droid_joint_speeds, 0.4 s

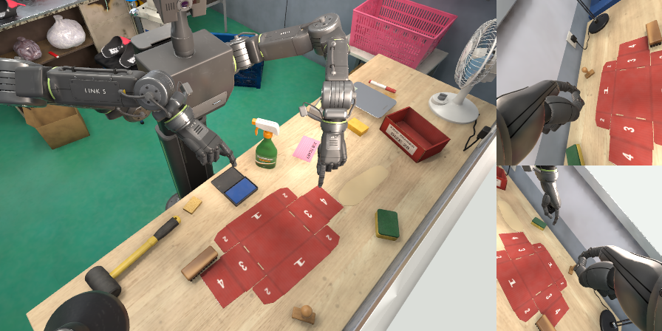R joints -12 131 41 120 114 -52 35, 444 -172 375, 6 3 -100, 93 37 7, 0, tips 28 65 80, 24 92 102, 5 34 54, -8 32 50, -18 31 46. L joints 120 31 -110 85 108 -58 6, 587 88 274, -2 13 -99, -72 69 11, 0, tips 27 -66 79, 24 -92 102, 4 -34 54, -8 -32 50, -18 -32 46. Torso joints 767. Base. Camera 838 -388 919, -47 39 -79, 63 77 0

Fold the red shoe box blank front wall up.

[0.00, 0.00, 0.00, 0.01, -0.01, 0.01, 0.01, 1.00, 0.000, 0.000, 0.000, 0.000, 0.000, 0.000, 0.000, 0.000, 0.000, 0.000, 0.000, 0.000, 0.000, 0.000, 0.000, -0.48, -0.19, 0.03, -0.27, 0.02, 0.16, -0.82, 1.00, 0.000, 0.000, 0.000, 0.000, 0.000, 0.000, 0.000, 0.000, 0.000, 0.000, 0.000, 0.000, 0.000, 0.000, 0.000, 0.000, 0.000, 0.000, 0.000]
